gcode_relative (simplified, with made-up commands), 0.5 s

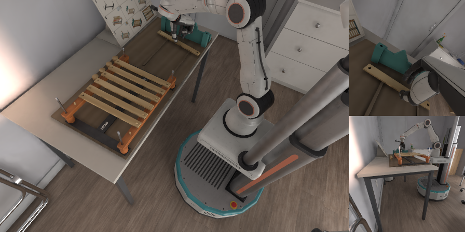R 639 -258 843, 0 -5 -100, 0 -100 5, 32, tips 21 40 177, 34 93 178, 9 93 178, -14 57 94, -31 55 84. Base. Camera 60 635 1617, 27 -46 -84, -79 -61 8

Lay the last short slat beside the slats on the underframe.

G91 G1 X0.6 Y-0.6 Z-10.2 A0.0 B0.0 C0.0 S32.1
